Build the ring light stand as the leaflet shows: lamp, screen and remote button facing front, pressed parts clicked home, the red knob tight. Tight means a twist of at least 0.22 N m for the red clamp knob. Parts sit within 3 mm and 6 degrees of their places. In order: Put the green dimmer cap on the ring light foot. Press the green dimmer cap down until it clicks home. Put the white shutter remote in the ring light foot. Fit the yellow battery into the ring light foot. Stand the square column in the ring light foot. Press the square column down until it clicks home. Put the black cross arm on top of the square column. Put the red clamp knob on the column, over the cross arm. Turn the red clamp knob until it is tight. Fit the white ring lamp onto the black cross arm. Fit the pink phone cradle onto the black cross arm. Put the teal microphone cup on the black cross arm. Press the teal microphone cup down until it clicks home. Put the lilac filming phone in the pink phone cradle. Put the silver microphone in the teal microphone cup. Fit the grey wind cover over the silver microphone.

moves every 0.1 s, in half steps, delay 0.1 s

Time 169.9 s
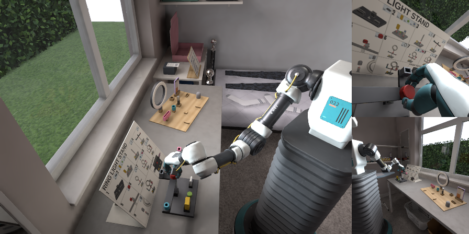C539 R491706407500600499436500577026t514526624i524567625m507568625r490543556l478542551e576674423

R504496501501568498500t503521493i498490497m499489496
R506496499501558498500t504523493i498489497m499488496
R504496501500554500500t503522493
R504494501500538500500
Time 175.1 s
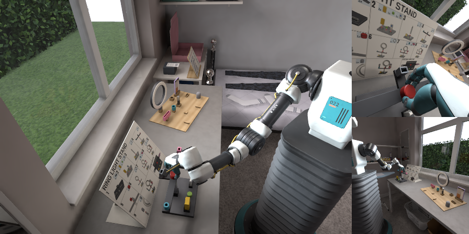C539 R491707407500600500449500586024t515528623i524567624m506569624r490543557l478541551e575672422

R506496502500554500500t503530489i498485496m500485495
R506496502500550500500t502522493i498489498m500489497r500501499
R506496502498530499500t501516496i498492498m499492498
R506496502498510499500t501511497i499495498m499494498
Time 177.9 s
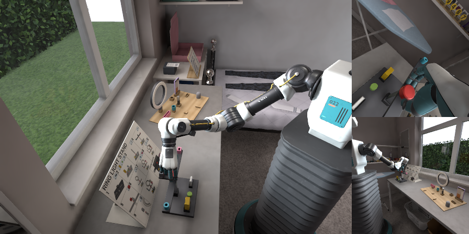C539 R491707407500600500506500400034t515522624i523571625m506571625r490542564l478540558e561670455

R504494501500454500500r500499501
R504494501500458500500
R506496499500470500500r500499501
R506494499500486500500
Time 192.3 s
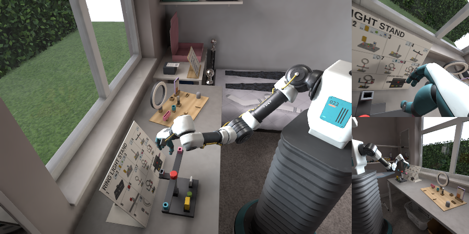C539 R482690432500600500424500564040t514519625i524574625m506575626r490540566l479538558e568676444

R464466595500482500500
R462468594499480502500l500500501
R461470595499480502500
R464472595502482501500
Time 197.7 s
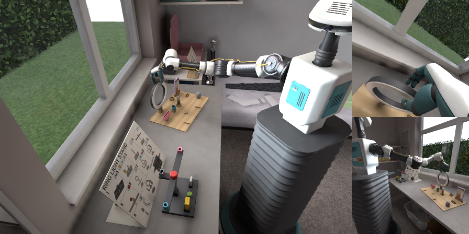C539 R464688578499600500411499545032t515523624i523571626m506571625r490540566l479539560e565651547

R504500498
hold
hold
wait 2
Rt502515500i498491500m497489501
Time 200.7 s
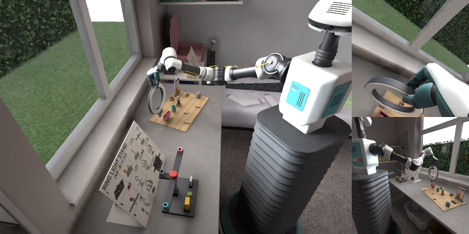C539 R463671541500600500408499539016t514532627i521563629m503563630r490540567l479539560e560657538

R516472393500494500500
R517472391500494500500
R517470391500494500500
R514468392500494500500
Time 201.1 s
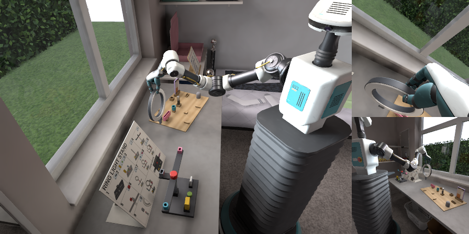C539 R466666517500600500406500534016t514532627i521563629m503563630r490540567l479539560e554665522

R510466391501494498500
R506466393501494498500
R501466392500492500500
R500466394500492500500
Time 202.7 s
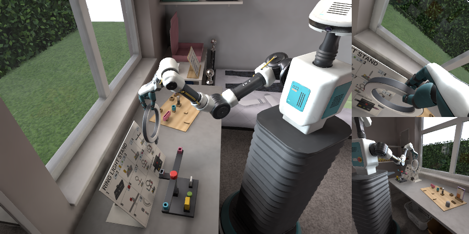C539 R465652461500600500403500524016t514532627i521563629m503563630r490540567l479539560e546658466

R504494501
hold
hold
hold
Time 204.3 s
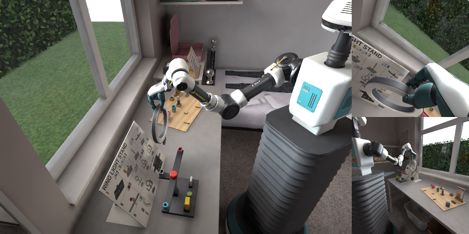C539 R476652461500600500403500524016t514532627i521563629m503563630r490540567l479539560e558658464

hold
hold
hold
R500496480
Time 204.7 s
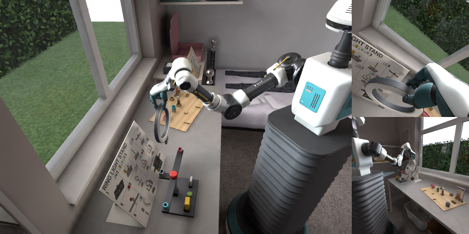C539 R477652461500600500403500524016t514532627i521563629m503563630r490540567l479539560e558658464

R503490458
R506478437500498503500
R505468427
R507460419500496503500
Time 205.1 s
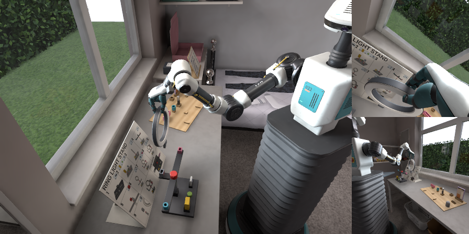C539 R477650451499600500403499524016t514532627i521563629m503563630r490540567l479539560e559655458

R506456413500496503500
R508458407500498503500
R507464404500498503500
R506472406500496503500
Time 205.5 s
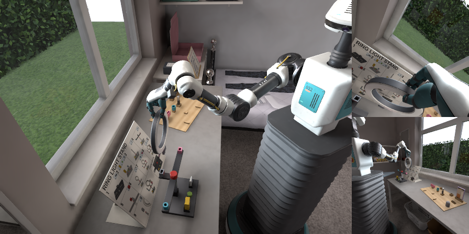C539 R477642432498600501402497522016t514532627i521563629m503563630r490540567l479539560e561646446

R503480414500496503500
R501488424499498504500
R499494440
R500502458
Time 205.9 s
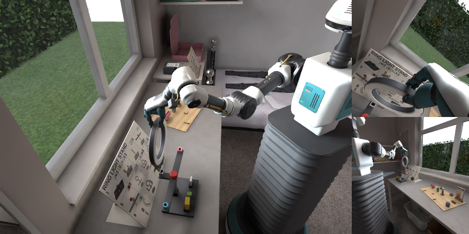C539 R477639413495600501402495520016t514532627i521563629m503563630r490540567l479539560e565634436

R503506475
R504504488502498501500
hold
hold
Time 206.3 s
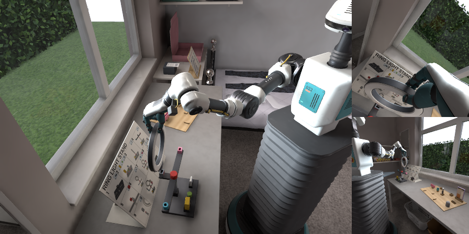C539 R477641409495600502402495519016t514532627i521563629m503563630r490540567l479539560e566633435

hold
R507500500499500502500
R508506499
R508508499500502500500
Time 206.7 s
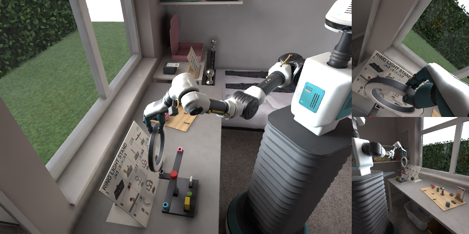C539 R477642410494600501402494519016t514532627i521563629m503563630r490540567l479539560e566635435

R506506499
R504506498
R504504498
R504504498
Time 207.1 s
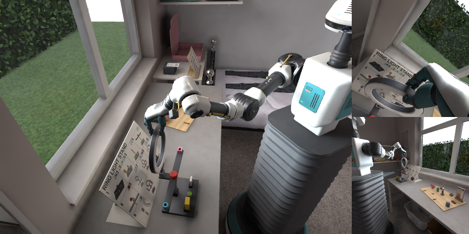C539 R477644409495600501402495520016t514532627i521563629m503563630r490540567l479539560e566637435

R503504500
hold
R504498501
hold
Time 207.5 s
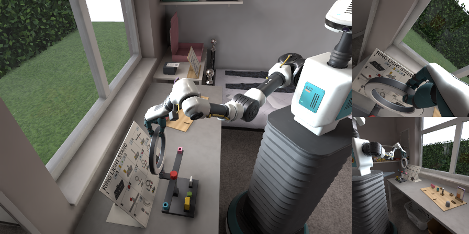C539 R477646409495600501402495520016t514532627i521563629m503563630r490540567l479539560e567638435

hold
hold
R504502498t501518495i500482495m503486493r500500499l500500499
R504510498500502500500t504537485i498472490m502477488r500500497l501500498
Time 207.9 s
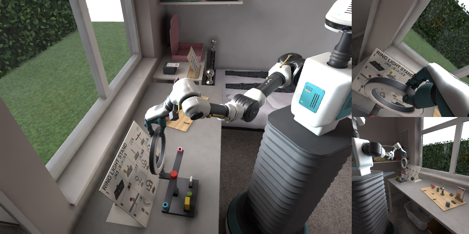C539 R477646409495600501402495520016t514531627i522563629m504563630r490540566l478539560e567638435

R504514498500504500500t507553471i495464485m501469482l501500497
R503514500t509559463i493464483m499468480r500500497
R503514500502502501500m500469481r500500497l501500497
R503514500m499469481r500500497
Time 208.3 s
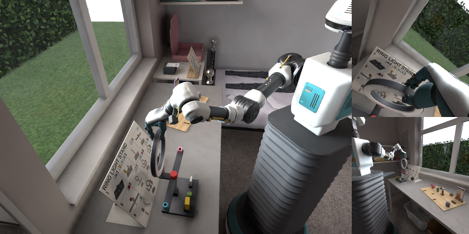C539 R477649409495600501403495522015t515530627i525560628m506561629r490540563l479539557e567640435

R504516498t508558464r500500497l501500498
R504522498r500500497l500500498
R502530497
R502536497r500501497l500500498
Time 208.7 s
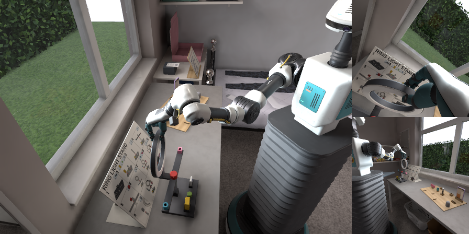C539 R477650410493600501403493522015t515531627i526560628m506562629r490540560l479539554e568641435

R502536497
R502534497
R502524497i490464482m498468480r499501499l500501499
R504514495
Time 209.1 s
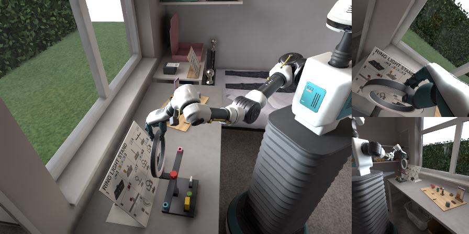C539 R477651410493600501403493523015t515531627i526561628m506562629r491541557l479539553e568641435

R504512495
Ri490464483r500501499l500501499
hold
hold
R505504496
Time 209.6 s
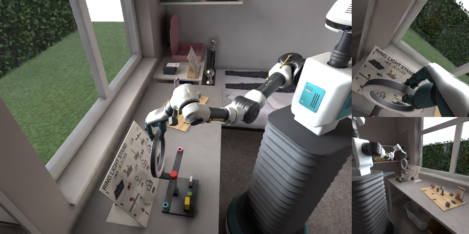C539 R477651410494600501403494523015t515531627i526560628m506562629r490542556l478541551e567641435

R505496496
R504490495
R505486496
hold
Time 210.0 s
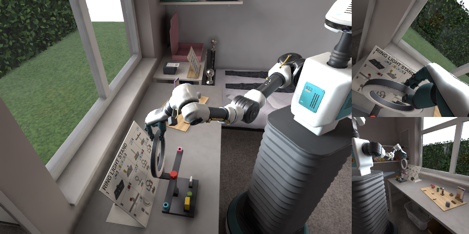C539 R477650410495600502403495522015t515531627i526560628m506562629r490542556l478541551e567640435

hold
R505490496t505547477i493472489m498475487r500501500l500501500
R505492496t501517495i498490497m500491496
R505494496t500499500i500501500m499501500r500499500l500499500
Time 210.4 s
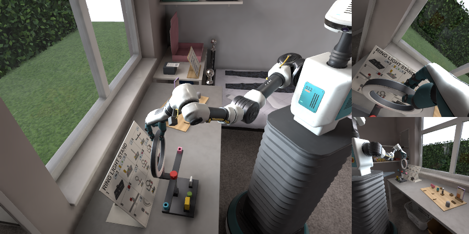C539 R477650410495600502403495522015t515531627i525561628m508562629r490542556l478541551e567640435

Rt500497500i500503500m499503500r500499500l500499500
Rt500495499i499504499m499504499
R504492498t500489498i499512497m499512497r500500503l500500503
R503480500t500492498i498517497m499511496r500499504l501499503
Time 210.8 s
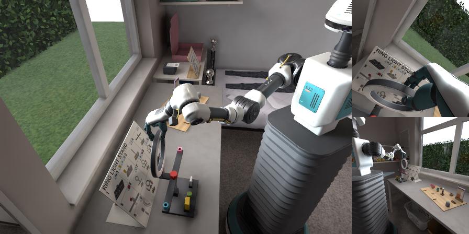C539 R477650409495600502403494522027t515525626i525566627m506568628r490541557l478541552e568640435

R502468504t500497499i498508498m500505498r500499508l501499506
R504470522i499499499m500498499
R504482545497502500500t500503500i500494500l500500504
R503504571496504499500m500497500r500500502
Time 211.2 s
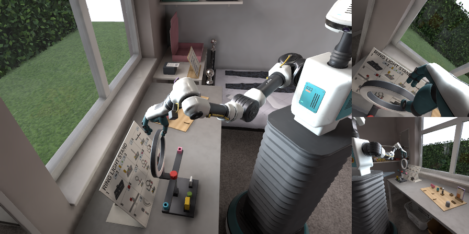C539 R477645412494600502403494522037t515521625i523574625m506573626r490540564l479539557e567638435

R503522591494504501500i500498500
R503534601494504501500r500500501l501500501
R502536603496504499500i500499500
R502538600497504500500
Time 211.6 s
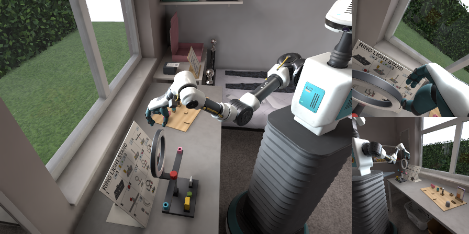C539 R477651432494600497403495525033t515523625i523571625m506571626r490540566l479539559e565651444

R503540598496504502500
R503544598494506501500
R500544596
R498548595496504499500
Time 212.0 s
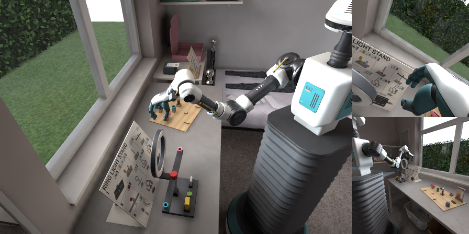C539 R477661454493600494404495529032t515523625i523570625m506571626r490540566l479539559e564664459

R499552593494506501500
R499552590494506501500
R497556589496504502500
R497560586496504502500
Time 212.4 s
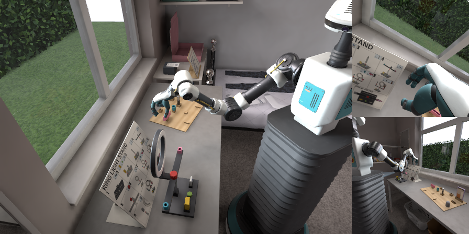C539 R476672474493599491405496532032t515523625i523570625m506571626r490540566l479539559e565673479

R498562585494504501500
R497562586494504501500
R498564585494504501500
R499564583494506501500
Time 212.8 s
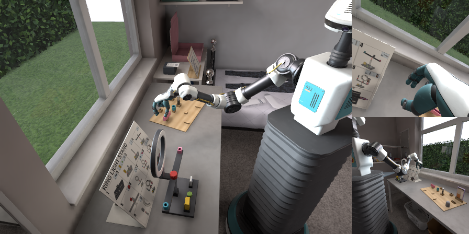C539 R475687493492599487406497535032t515523625i523570625m506571626r490540566l479539559e571678501

R499562583496506502500
R501562584496504502500
R504562587494504501500
R504558590494504501500
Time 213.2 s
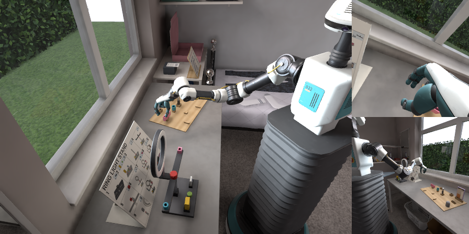C539 R474703514491598483408498539032t515523625i523570625m506571626r490540566l479539559e580677523

R506556591496506502500
R507554589496506502500
R509554590496504502500
R507552589496504502500
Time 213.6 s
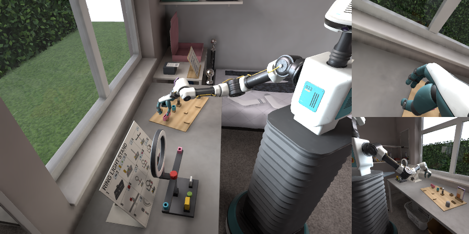C539 R475715531490597480409499542032t515523625i523570625m506571626r490540566l479539559e583674532

R509548583497504500500
R507538572497504500500
R507530559497504500500
R507522545
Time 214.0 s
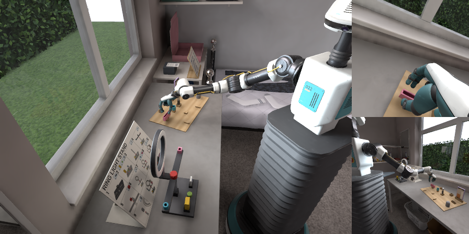C539 R476725548489597477410500544032t515523625i523570625m506571626r490540566l479539559e584671536

R506516529499502502500
R504506515
hold
hold
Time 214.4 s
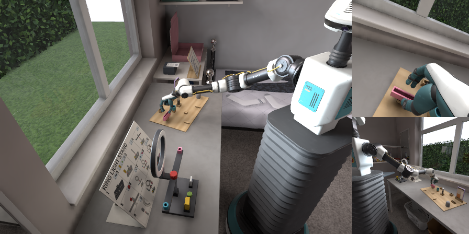C539 R476728554488596476411500545032t515523625i523570625m506571626r490540566l479539559e583670536

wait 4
R502496497
hold
hold
hold
R503506500m500499500
